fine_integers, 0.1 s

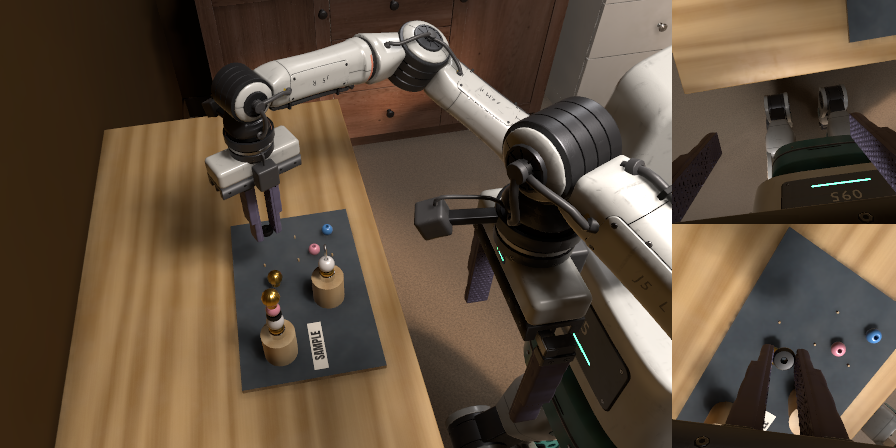R 525 -289 118, 0 -1 -100, -91 -42 0, 22. L 295 75 279, 0 0 -100, 0 -100 0, 128. Base. Camera 490 365 807, -8 -68 -73, -99 16 -4
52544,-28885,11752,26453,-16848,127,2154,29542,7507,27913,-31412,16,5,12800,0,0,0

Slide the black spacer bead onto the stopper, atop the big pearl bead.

49320,-26136,14266,26441,-16831,4,881,29551,7535,27893,-31417,9,-5,12800,1,1,0
